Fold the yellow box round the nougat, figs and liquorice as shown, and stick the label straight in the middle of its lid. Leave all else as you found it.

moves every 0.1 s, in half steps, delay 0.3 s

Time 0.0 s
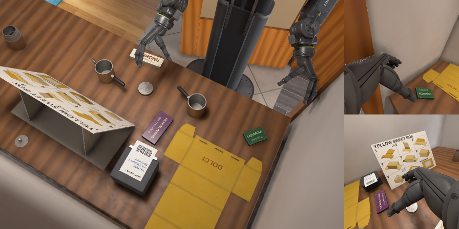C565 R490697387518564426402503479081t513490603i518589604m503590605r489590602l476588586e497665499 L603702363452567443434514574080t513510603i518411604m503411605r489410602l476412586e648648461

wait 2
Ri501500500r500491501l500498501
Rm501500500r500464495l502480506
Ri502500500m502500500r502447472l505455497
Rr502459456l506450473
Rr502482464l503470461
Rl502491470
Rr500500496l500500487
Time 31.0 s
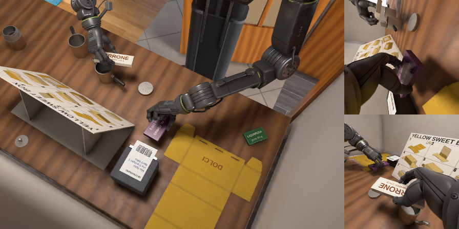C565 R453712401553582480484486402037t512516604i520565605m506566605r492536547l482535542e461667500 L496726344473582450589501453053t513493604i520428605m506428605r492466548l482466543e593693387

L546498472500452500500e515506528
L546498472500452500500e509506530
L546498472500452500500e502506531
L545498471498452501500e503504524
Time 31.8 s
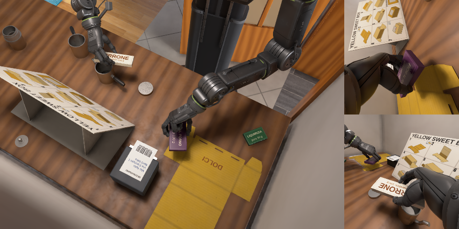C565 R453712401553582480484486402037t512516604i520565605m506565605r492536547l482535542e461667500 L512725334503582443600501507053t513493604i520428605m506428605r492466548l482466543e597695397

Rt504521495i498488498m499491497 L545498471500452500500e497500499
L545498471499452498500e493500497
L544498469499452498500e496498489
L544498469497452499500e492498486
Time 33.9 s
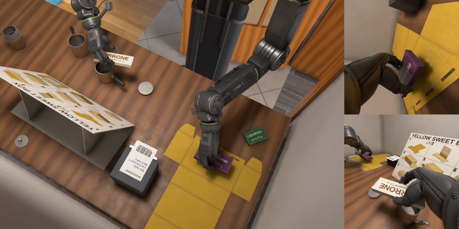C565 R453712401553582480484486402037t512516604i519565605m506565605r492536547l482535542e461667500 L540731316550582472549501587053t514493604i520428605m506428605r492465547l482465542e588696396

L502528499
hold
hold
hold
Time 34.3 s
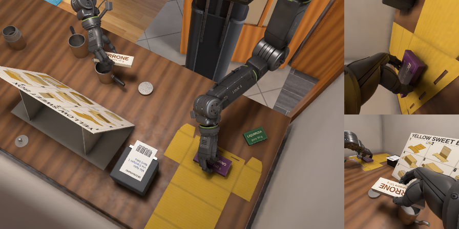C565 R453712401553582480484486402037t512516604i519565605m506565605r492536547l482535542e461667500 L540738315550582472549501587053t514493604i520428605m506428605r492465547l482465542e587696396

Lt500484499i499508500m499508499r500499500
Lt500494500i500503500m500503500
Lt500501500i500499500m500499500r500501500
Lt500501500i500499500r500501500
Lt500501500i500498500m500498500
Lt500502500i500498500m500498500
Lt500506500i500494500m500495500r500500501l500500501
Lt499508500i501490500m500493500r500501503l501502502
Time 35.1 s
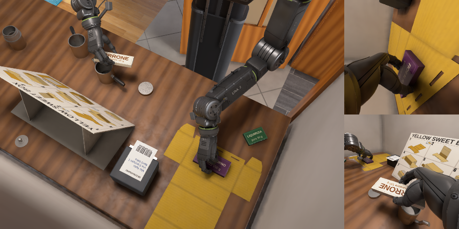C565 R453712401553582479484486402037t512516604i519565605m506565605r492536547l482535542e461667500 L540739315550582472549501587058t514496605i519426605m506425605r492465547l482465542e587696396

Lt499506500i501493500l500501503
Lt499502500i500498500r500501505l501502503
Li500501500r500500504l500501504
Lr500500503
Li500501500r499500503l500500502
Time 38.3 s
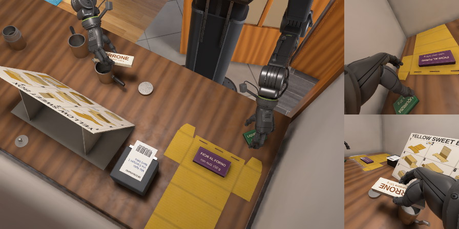C565 R453712401553582479484486402037t512516604i519565605m506565605r492536547l482535542e461667500 L571719334475596485487512598070t513502605i520419605m506420605r492466555l482468550e614690431

L542510524502478534500e521472546
L529530518502482527500e525476530
L513556511501486521500e514488515
L502558503501492513500e500498504
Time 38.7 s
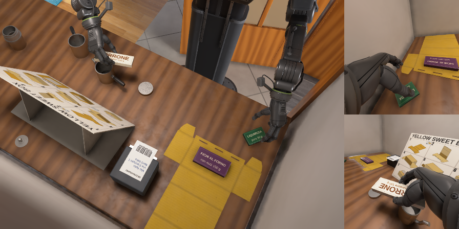C565 R453711401553582479484486402037t512516604i519565605m506565605r492536547l482535542e461667500 L579718338456588482471505596070t513502605i520419605m506420605r492466555l482468550e618685440

L498540501
hold
hold
hold
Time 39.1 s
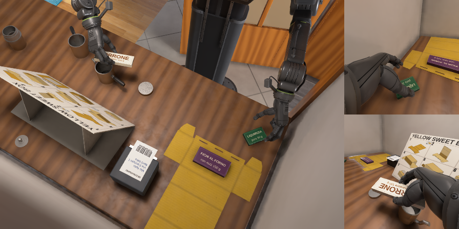C565 R453711401553582479484486402037t512516604i519565605m506565605r492536547l482535542e461667500 L581726340447582479464501593070t513502605i520419605m506420605r492466555l482468550e619684442

hold
hold
hold
L499502498
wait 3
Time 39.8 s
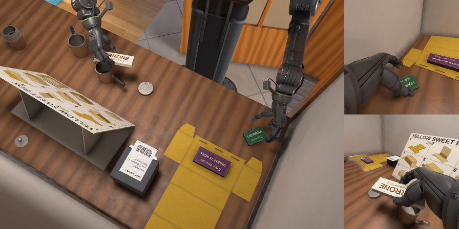C565 R453711401553582479484486402037t512516604i519565605m506565605r492536547l482535542e461667500 L581728340447582479463500593070t513502605i520419605m506420605r492466555l482468550e619684442

L502518499500498500500
L501538497e499504494
L501548497500498500500e504504488
L501550497500498500500e506504487
L502546499
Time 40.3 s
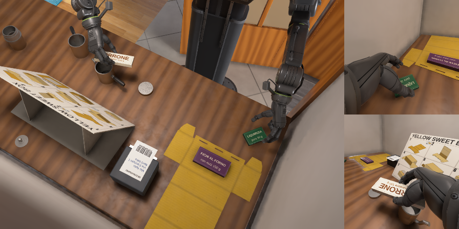C565 R453711401553582479484486402037t512516604i519565605m506565605r492536547l482535542e461667500 L581729340447582479463500593070t513502605i520419605m506420605r492466555l482468550e618684442

L502540499
L501526502
hold
L500504500
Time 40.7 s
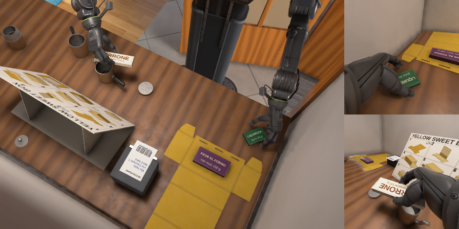C565 R453711401553582479484486402037t512516604i519565605m506565605r492536547l482535542e461667500 L581738339447582478462500593070t513502605i520419605m506420605r492466555l482468550e619685440

hold
Lm499500500
hold
Rt503521495 Lt500496500i500505500m499506501
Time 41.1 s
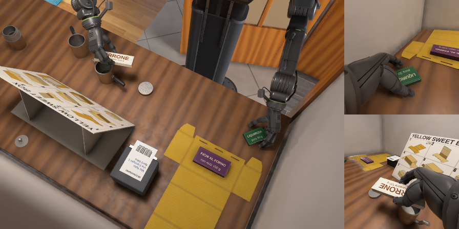C565 R453711401553582479484486402037t512516604i519565605m506565605r492536547l482535542e461667500 L581740340447582478462501592070t513502605i520419605m506419605r492466555l482468550e618685440

Lt500490500i500511500m499512501
Lt500489500i500511500m499513501
Lt500490500i500511500m499512500
Lt500492500i500504500m499507500
Lt500498500i500505500m499506500
Lt500503500i500500499m499506500
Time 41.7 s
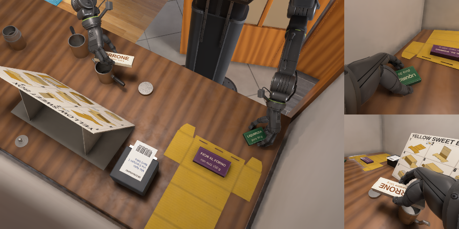C565 R453711401553582479484486402037t512516604i519565605m506565605r492536547l482535542e461667500 L581740339447582477462501592050t513492605i520430606m506427606r492466555l482468550e618685440

hold
Lt500496499i500502499m499502499
Lt501487499i499506500m499506499r499500498l500499498
Lt501480497i499510500m499509498l501500498
Lt501480497i499511499m499511498r500500497l501500498
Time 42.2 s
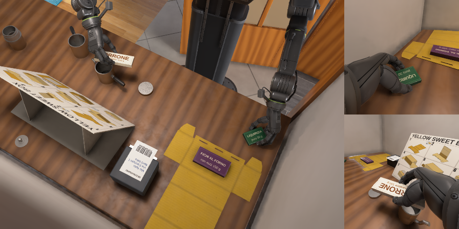C565 R453711401553582479484486402037t512516604i519565605m506565605r492536547l482535542e461667500 L581740339447582477462501592044t513490604i520434605m506432605r492466555l482467550e618685440

Lt501479496i499513498m499512497l501500498
Lm499512497r500500498
Lr500500498l500500498
Li498508499m500513497r500500498l500500498
hold
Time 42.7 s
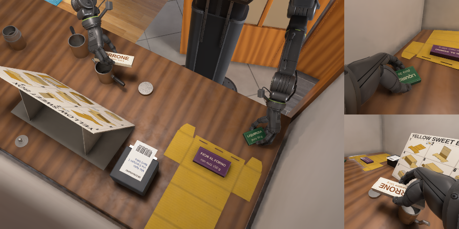C565 R453711401553582479484486402037t512516604i519565605m506565605r492536547l482535542e461667500 L581740339447582477462501592040t512488604i521437605m505433605r492466552l483467547e618685440

Lt502479496r500500498l500500498
R505498497500502500500 L502500499
R520498486492514498500 L502478499
R537498473483526494500 L502452499i498509499r500499499l500499499
R548498464477534493500 L502426499t501483497i499507499m500511497
R554498461476538491500 L501418502t501485498i499506499m500510498
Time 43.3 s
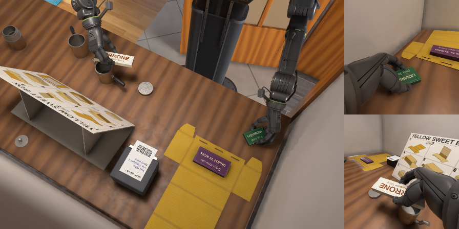C565 R454711401553582477481485403037t512516604i519565605m506565605r492536547l482535542e462667500 L581739339447582478462501592040t513488604i520437605m505433605r492467549l482467544e619685440

R555498460474540492500t501521495m499492499 L501438502t501483497i499507498m500511497r499499499l500499499
R555498460474540492500 Lt501480496i499508498m500512497
R555500460474540492500 Lt501479496m500513497
R557500459475538489500 Lt500486498i499505499m500509498r500499499
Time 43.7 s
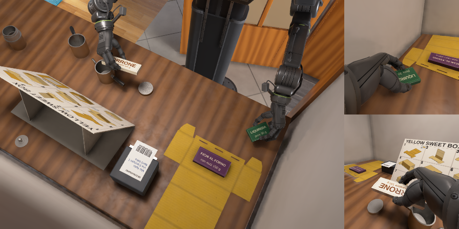C565 R462711394549575455460474412037t512516604i519565605m506565605r492536547l482535542e478673500 L581726340447582478462500592040t513488605i520437605m505433605r492465548l482466543e621683441

R557500459475538489500e601512477
R557500459474538492500e562504486
R559498455477536493500e495500499
R563500458481532492500e420504503
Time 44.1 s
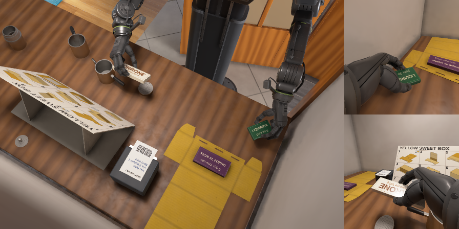C565 R472711386540563434440464429037t511516604i519565605m505566605r492536547l482535542e498677497 L581725340447582478462500592040t513488605i520437605m505433605r491464547l482465543e621683441

R573498459492518495500e424512494
R581500461502506496500e445522479
R594496455514488501500e430530460
R608492451523476503500e399538437
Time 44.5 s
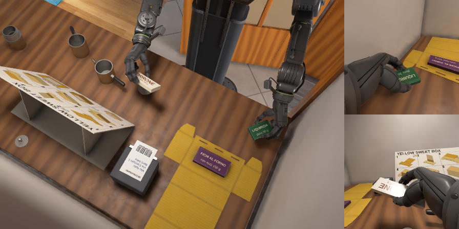C565 R483710378529553420426459446037t511516604i519565605m505566605r492536547l482535542e492678496 L581725340447582478462500592040t513488605i520437605m505433605r492464547l482465542e621683441

R616492452529466506500e389542415
R617494453534462506500e410546396
R614494453534462506500e438546381
R611494448531462505500e467546371
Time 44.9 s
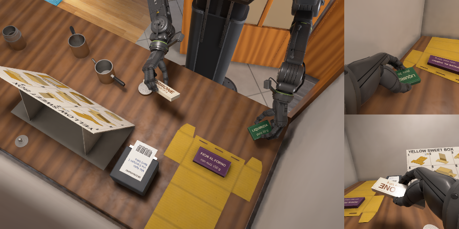C565 R501709369535561429432465436037t511516604i519565605m505566605r492536547l482535542e480684487 L581725340447582478462500592040t513488605i520437605m505433605r492464547l482465542e621683441

R599498436528468504500e493542364
R584502422527474502500e515536361
R563512402525484499500e528526360
R544520387521492497500e534516363
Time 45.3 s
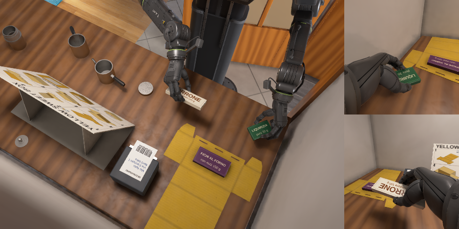C565 R520710361545574450448477418037t511516604i519565605m505566605r492536547l482535542e473693466 L581725339447582478462500592040t513488605i520437605m505433605r492464547l482465542e621683441

R531524377519498496500e538504365
R523526372517502494500t504521495m500491498e542494368
R520528369517504494500e545484368
R518528375516506495500e544478378
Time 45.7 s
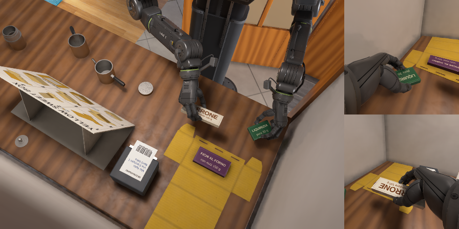C565 R531714344549580465454489412037t511516604i519565605m505566605r492536547l482535542e479696442 L581725339447582478462500592040t513488605i520437605m505433605r492464547l482465542e621683441

R510516412510504497500
R503504454
R498496485
R496494498499502498500
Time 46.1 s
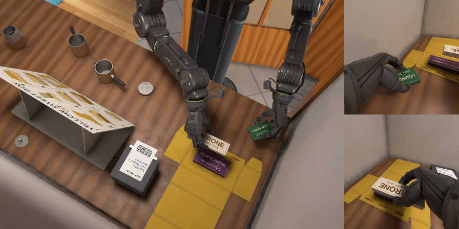C565 R535720324550582473453500412037t512516604i519565605m505565605r492536547l482535542e486693422 L581726339447582478462500592040t513488605i520437605m505433605r492464547l482465542e621683441

R498496501
R498498501500502500500
hold
R498498501
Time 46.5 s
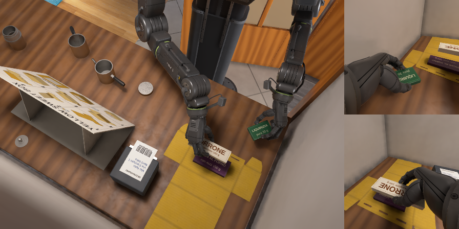C565 R534719322550582473452500412037t512516604i519565605m505565605r492536547l482535542e487693420 L581725339447582478462500592040t513488605i520437605m505433605r492464547l482465542e621683442

hold
Rt501521495
R497496502 L498496504
hold
L498496504
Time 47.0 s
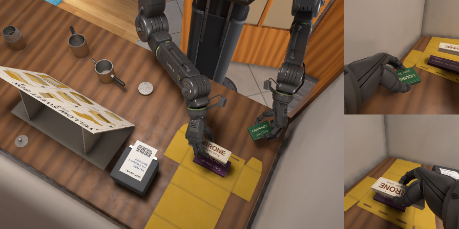C565 R534719321550582472452500413037t512516604i519565605m505565605r492536547l482535542e487693420 L581726339447582478462500592040t513488605i520437605m505433605r492464547l482465542e621683441

R498498504 L498498504
Lt499486498i499506499
hold
hold
R513516490e507494484 L499498503
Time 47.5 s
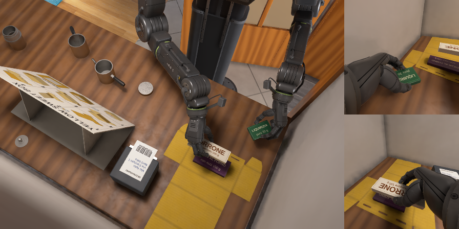C565 R534719321550582472451500413037t511516604i519565605m505565605r492536547l482535542e487693420 L581725339447582478462500592040t512488605i520437605m505433605r492464547l482465542e621683442

R526532477e506486466
R531544470e504482456
R527548475e499482456
R519548481e498482462
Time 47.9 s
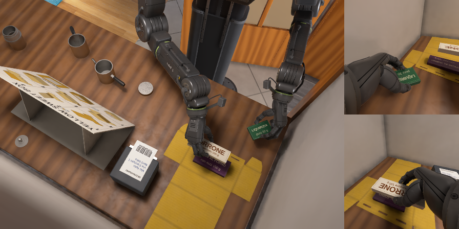C565 R535721320550582472451500413037t511516604i519565605m505565605r492536547l482535542e488692418 L581725340447582478462500592040t511488604i520437605m505432605r492464547l482465542e621683442

R513544490e495484468
R506540494e492486475
R500536500e489488478
R498524501e492492486
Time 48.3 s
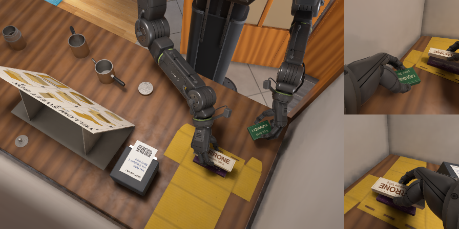C565 R540729316550582472451500413037t511516604i519565605m505565605r492536547l482535542e488689411 L581725339447582478462500592040t511488604i520437605m505432605r492464547l482465542e621683442

Re495496491 Lt502486498
hold
Rt503521495m500491497
R499500503
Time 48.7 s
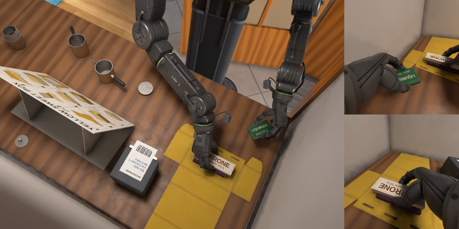C565 R541735315550582472451500413037t511516604i519565605m506565605r492536547l482535542e486687409 L581725340447582478462500592040t511488604i520437605m505432605r492464547l482465542e621683442

hold
Rt502511498i500494499m499496499
Rt499500500i499500500m500500501
Rt500499500i500501500m500501500
Rt500499500i500502500m500502500
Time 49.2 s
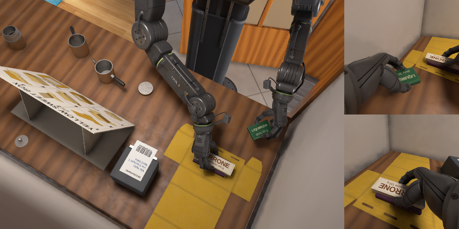C565 R541735315550582472451500413037t512516604i519565605m506565605r492536547l482535542e486687408 L581725340447582478462500592041t512488605i520437605m505433605r492464547l482465542e621683442

Rt500499500i500502500m500502500
Rt500498500i500503500m500503500
Rt500490500i500508500m500510500r500500501l500499503
Rt501492500i500505500m499511500r500498505
Ri501503500m499510500l501498505
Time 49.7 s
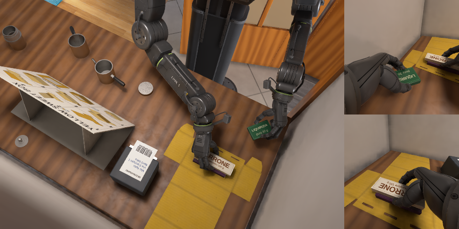C565 R541735315550582472451500413042t512513605i519568605m506567605r492536547l482535542e486687408 L581725340447582478462500592041t512488605i520437605m505433605r492464547l482465542e621683442

Rm499500500r500499502l500499502
Rm500496500r500500502l500500501
Rl500500501
Rr500499502
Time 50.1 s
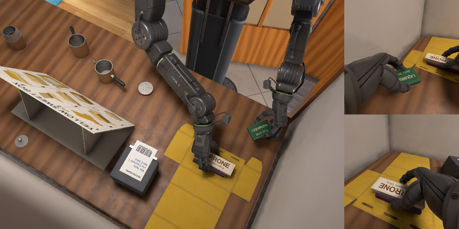C565 R541735315550582472451500413058t512505605i520573606m505579605r492534552l482533547e486687408 L581725340447582478462500592041t512488605i520437605m505433605r492464547l482465542e621683442

Rr500500502l500500501
Rl500500501
Rr500501502l501500502
R498494504
R488472507
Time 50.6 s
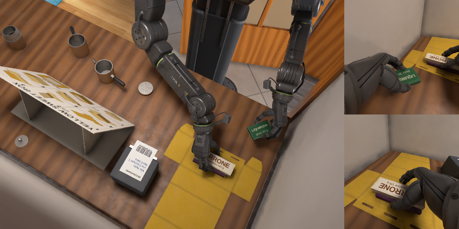C565 R541735315550582472451500413057t512505605i520574606m505574605r492534555l482533548e486687408 L581725340447582478462500592041t512488605i520437605m505433605r492464547l482465542e621683442

R478448513 L493496500500502500500
R464438522500496504500 L462492483500514500500
R452446529503490510500 L427486464500530500500
R443466534507484515500e427490506 L402482449500540500500
R440484536508478521500e423484504 L392480444500544500500t500483497i499507499m501510498
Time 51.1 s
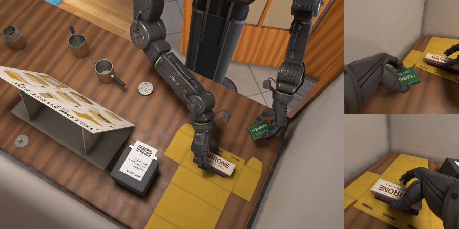C565 R538730316550582472451500413057t512505605i520574606m505574605r492534556l483533550e481688410 L580725339447582479463500593041t512488605i520437605m505433605r492464547l482465542e621684440

R441498538510474524500 L391480442500544500500t500481497i499508499m500511498
R442508539510470529500 L393482443500542500500t501479496i499509498m500512497
R445512540511468531500 L402488445500536500500
R445514540511468531500 L413498445498530501500
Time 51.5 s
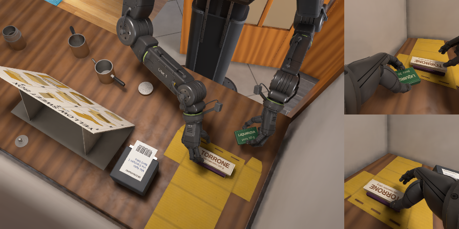C565 R529725322544588480460498408057t512505605i520574606m505574605r492534556l483533550e469686411 L564723331444582491484500599040t512488604i520437605m506432605r492464547l482465542e623689420

R444514538513468530500 L424508443498520501500
R445514537513470530500 L438516446
R461508528508480521500 L459514462500504500500
R481504516504490511500 L480506482
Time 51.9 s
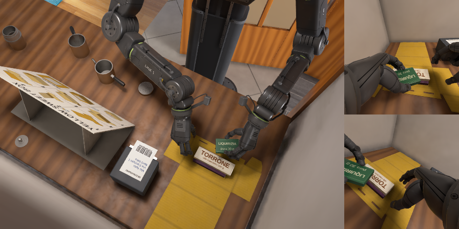C565 R519727329530595492478499403057t512505605i520574606m505574605r492534556l483533550e459682412 L547722321443582503505500600040t511488604i520438605m506433605r492464547l482465542e618691402

hold
Lt503483497i499508498m500511497
Lt503486498i499506499m500509498
hold
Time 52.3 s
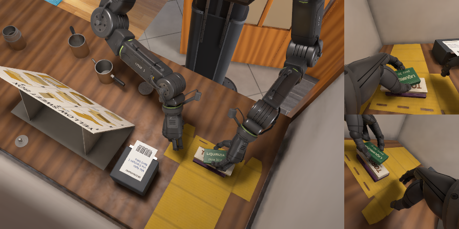C565 R512729333519598499488501401057t512505605i520574606m505574605r492534556l483533550e455680412 L541724315443582505508500600040t511488604i520438605m506433605r492464547l482465542e614692396

Lt501485498
hold
hold
hold
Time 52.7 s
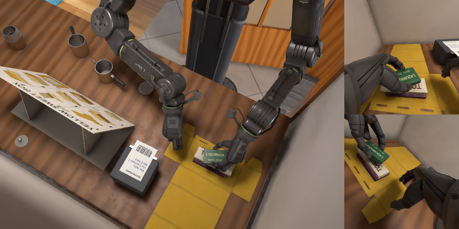C565 R512729333519598499488502401057t512505605i520574606m505574605r492534556l483533550e455680412 L541724315443582505508500600041t513488605i520437605m506433605r492464547l482465542e613692396

L500514500
L500530500
L500540500
L500536500
L499524503
hold
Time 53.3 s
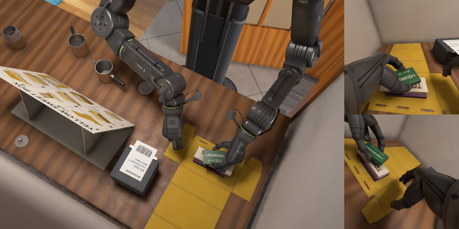C565 R513729333519598499488502401057t512505605i520574606m505574605r492534556l483533550e455680412 L541727315443582505508500600040t513488605i520437605m506433605r492464547l482465542e613692396

L499504503t499486498
Lt499483497i499507498m500510498
Lt500481497i499508499m500511498
Lt501479496i498509498m500512497
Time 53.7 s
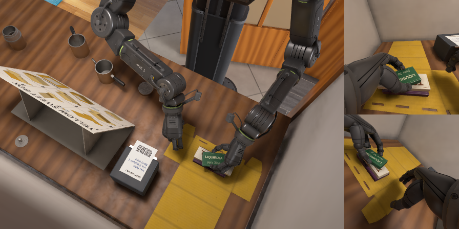C565 R513729333519598499488501401057t512505605i520574606m505574605r492534556l483533550e455680412 L541731314443582504508500600041t513488605i520437605m506433605r492464547l482465542e612692397

Lt500489499i499505499m500506499
Lt500501500i500500499m499500500
Li500499500m500499500
Lt500501500i500498501m500498500
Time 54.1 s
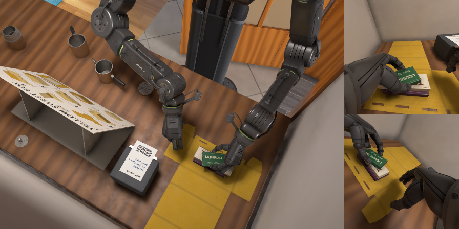C565 R513729333519598499488501401057t512505605i520574606m505574605r492534556l483533550e455680412 L541731314443582504508500600041t512488605i520437605m506433606r492464547l482465542e612692397

Lt500502500i500497501m500498500
Lt500503500i500497500m500497500
Lt500507500i499488500m500492500r500500502l500501503
Lt500507500i499485500r500501504
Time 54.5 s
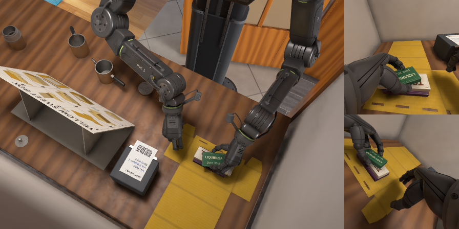C565 R513729333519598499488502401057t512505605i520574606m505574605r492534556l483533550e455680412 L541731314443582504508500600045t512491605i520435605m506430606r492464547l482465542e612692397

Li499486500m500496500r500502507l501501505
Lt500502500i500497500r500500504l500501503
Li500503500r500500503
Lr500500502l500500501
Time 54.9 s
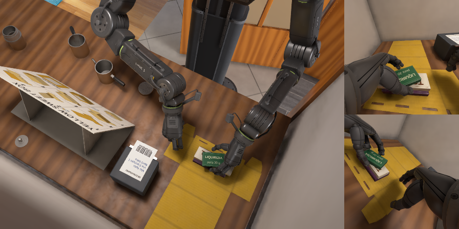C565 R513729333519598499488502401057t512505605i520574606m505574605r492534556l483533550e455680412 L541732314443582505508500600063t512498605i520420605m506423606r492466551l482466546e612692397

Lr500501502l501500501
Ll501500501
Ll500500501
Ll500500501
Ll500500501
Le486506508
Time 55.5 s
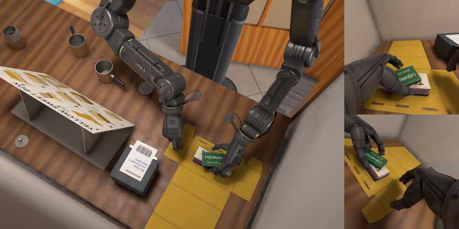C565 R512729333519598499488502401057t512505605i520574606m505574605r492534556l483533550e455680412 L541732314443582505508500600063t512498605i520423605m506423606r492466555l482467549e612692397

Le468512521
Le455516529
Le461514524
hold
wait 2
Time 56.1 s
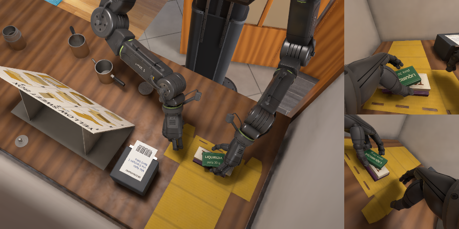C565 R513729333519598499488502401057t512505605i520574606m505574605r492534556l483533550e455680412 L541732314443582505508500600063t512498605i520423605m506423606r492466555l482467550e606694400

hold
R501502502 L499472498499502498500
R501506502 L496446493500506496500
R502508499 L490438483498512489500
